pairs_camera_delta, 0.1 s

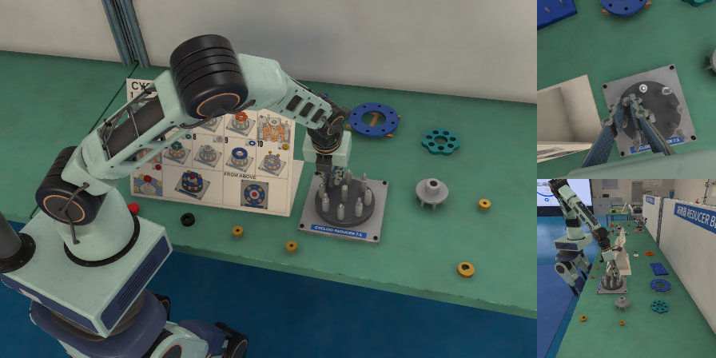R 152 -7 1287, 16 41 90, 96 15 -24, 15. Base. Camera 1024, -8 -67 -74

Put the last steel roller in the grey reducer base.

position x=+0 y=+1 z=+1 rotation rx=-0.3 ry=-0.3 rz=+0.3 grip=+10
